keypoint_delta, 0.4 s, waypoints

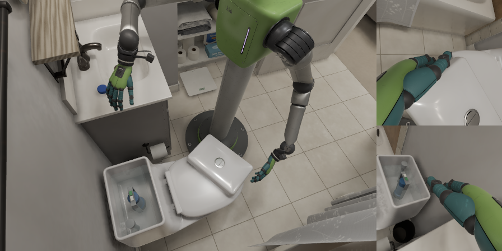R -218 785 558, 8 100 -4, -50 1 -87, 17, tips 69 88 87, 30 116 117, 6 124 124, -19 117 119, -43 99 102. L 385 1220 394, -91 39 10, -16 -58 80, 17, tips 69 -87 86, 30 -116 117, 6 -123 124, -19 -117 118, -43 -99 102. Camera 1364, 3 88 47, 100 -3 0

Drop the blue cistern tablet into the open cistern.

R429503559421498516443495508t499500499i500499501m500500500r500500499 L500500500t500500500i500500500m500500500r500500500l500500500
